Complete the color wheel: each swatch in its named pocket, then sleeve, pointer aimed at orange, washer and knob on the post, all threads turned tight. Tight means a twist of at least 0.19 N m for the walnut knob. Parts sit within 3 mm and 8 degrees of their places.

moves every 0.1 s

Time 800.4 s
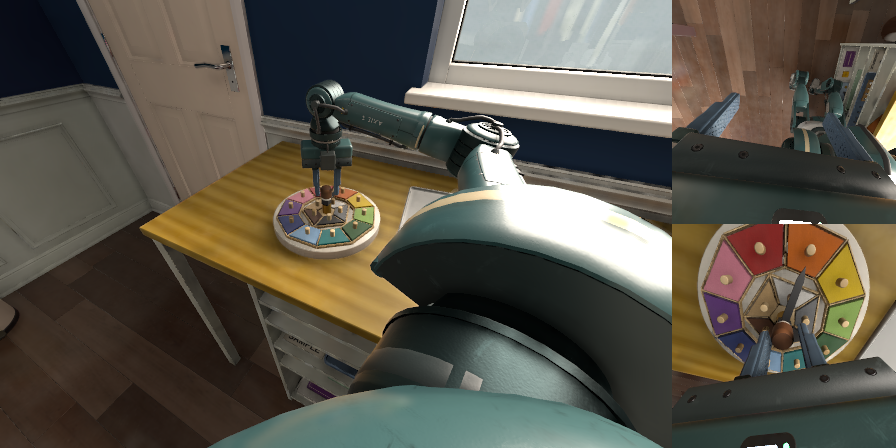C540 R495589386500600500599500511036e559545349 L403508205499600500561501579110e438479143 E448540

R500500500500445500500
R500500500500444500500
R500500500501444500500
R500500500500445500500
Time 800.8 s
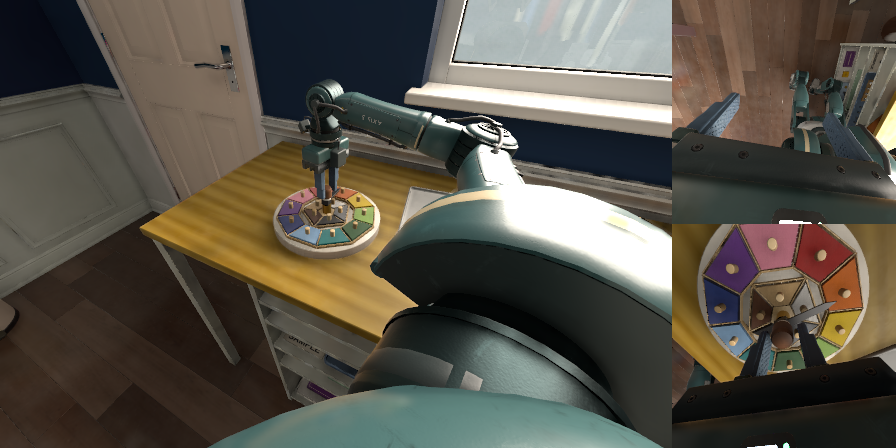C540 R495589387500600500554500584036e559545349 L403508205499600500561501579110e438479143 E448540

R500500500500444500500
R500500500500444500500
R500500500500444500500e501496500
R500500500500445500500
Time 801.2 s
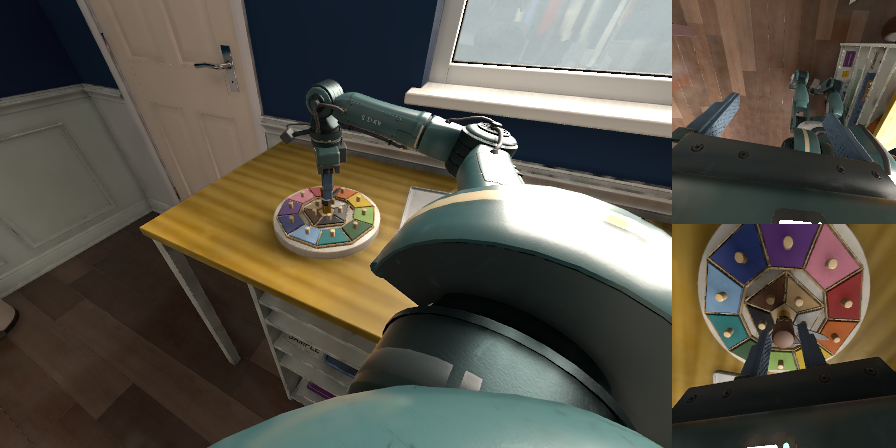C540 R495589386500600500477500597036e559545350 L403508205499600500561501579110e438479143 E448540

R500500500500444501500
R500500500500444501500
R500500500501444500500
R500500500501444500500
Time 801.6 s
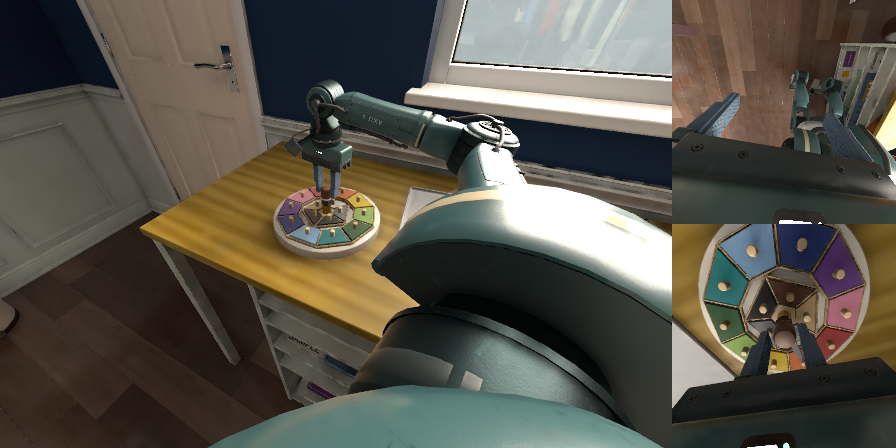C540 R495589387500600500414500551036e559545349 L403508205499600500561501579110e438480143 E448540

R500500500500444500500
R500500500500444500500
R500500500500444500500
R500500500501444500500
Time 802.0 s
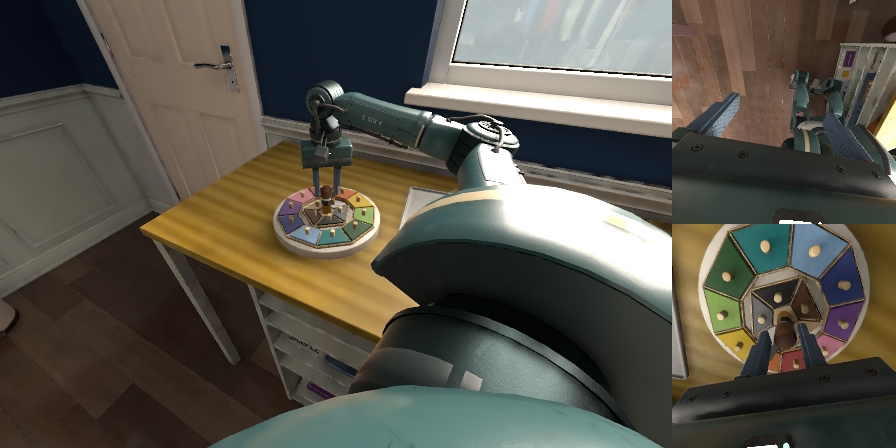C540 R495589386500600500403500474036e559545349 L403508205499600500561501579110e438480143 E448540

R500500500501448500500
R500500500500467500500
R500500500500487500500
hold
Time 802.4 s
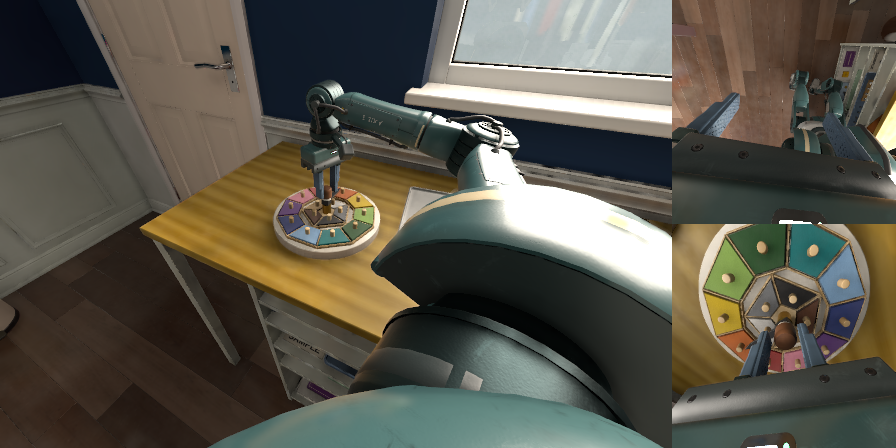C540 R495589386500600500427500431036e559545349 L403508205499600500561501579110e438480143 E448540

hold
R500500500500522500464
R500500500499544500500
R500500500499555500500
